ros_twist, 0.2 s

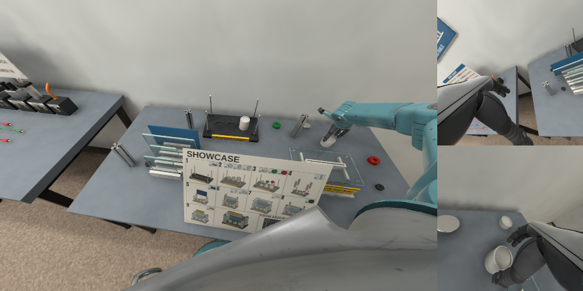R 391 -727 838, 0 0 -100, 3 -100 0, 69, tips 15 4 124, 24 89 126, 6 89 126. L 424 377 1213, 0 0 -100, -100 0 0, 96, tips 15 12 123, 21 -106 124, 4 -106 125. Base. Head -20 52. Camera 128 -26 1389, 58 -21 -79, -34 -94 0

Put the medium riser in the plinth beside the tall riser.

right_twist: {linear: {x: 0.001, y: 0.000, z: -0.062}, angular: {x: 0.00, y: 0.00, z: 0.00}}
right_gripper: {position: 0.070}
right_thumb: {thumb_x: 0.000, thumb_y: 0.000, thumb_z: 0.000}
right_index: {index_x: 0.000, index_y: 0.000, index_z: 0.000}
right_middle: {middle_x: 0.000, middle_y: 0.000, middle_z: 0.000}
left_twist: {linear: {x: 0.000, y: 0.000, z: 0.000}, angular: {x: 0.00, y: 0.00, z: 0.00}}
left_gripper: {position: 0.096}
left_thumb: {thumb_x: 0.000, thumb_y: 0.000, thumb_z: 0.000}
left_index: {index_x: 0.000, index_y: 0.000, index_z: 0.000}
left_middle: {middle_x: 0.000, middle_y: 0.000, middle_z: 0.000}
cmd_vel: {linear: {x: 0.000, y: 0.000}, angular: {z: 0.00}}
head: {pan: 0.00, tilt: 0.00}
